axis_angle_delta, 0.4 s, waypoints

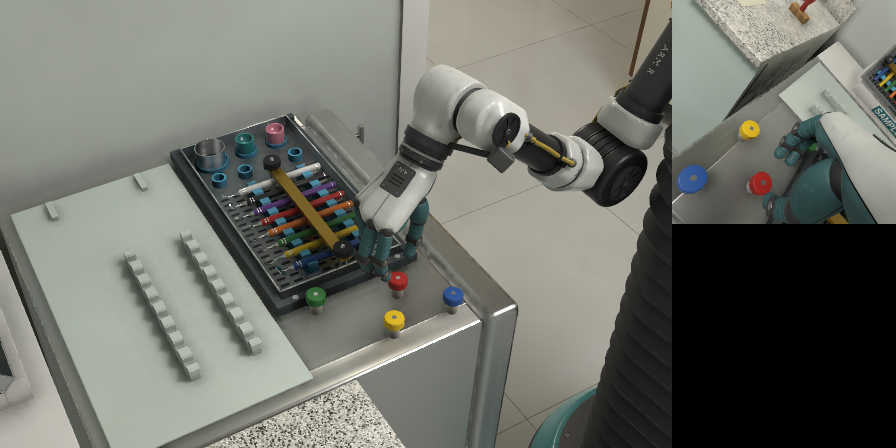R 521 -229 68, 0 0 -100, 99 17 0, 37, tips 15 21 124, 24 73 125, 7 73 125, -10 40 66, -21 39 60. Base. Camera 1054 452 901, -41 -63 -67, -83 55 -1

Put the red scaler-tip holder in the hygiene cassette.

position: -0.4 0.2 -2.6; rotation: 0.16 0.34 0.93 0.5; gripper: 3.0; thumb: 0.0 0.5 0.0; index: 0.0 -0.5 0.0; middle: 0.0 -0.5 0.0; ring: 0.0 0.0 -0.1; little: 0.0 0.0 0.0
base: 0.0 0.0 0.0
